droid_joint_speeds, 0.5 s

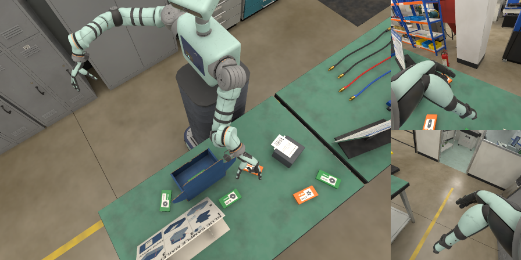R joints 73 61 -46 88 106 -86 80, 571 -201 377, -8 43 -90, 99 -8 -13, 81, tips 13 -10 103, 18 89 104, 3 90 105. L joints 26 16 56 135 8 -145 124, 211 602 312, 42 49 -76, 81 -59 6, 53, tips 12 6 104, 13 -84 105, 5 -37 63. Torso joints 373. Base. Camera 450 764 1320, -16 -42 -90, -83 55 -11

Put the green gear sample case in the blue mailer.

[0.00, 0.00, 0.00, -0.01, 0.00, 0.00, -0.01, 0.00, 0.000, 0.000, 0.000, 0.000, 0.000, 0.000, 0.000, 0.000, 0.000, -0.40, 0.06, 0.51, -0.12, 0.06, 0.18, 0.14, 0.34, 0.000, 0.000, 0.000, 0.000, 0.000, 0.000, 0.000, 0.000, 0.000, 0.002, 0.000, 0.000, 0.000]
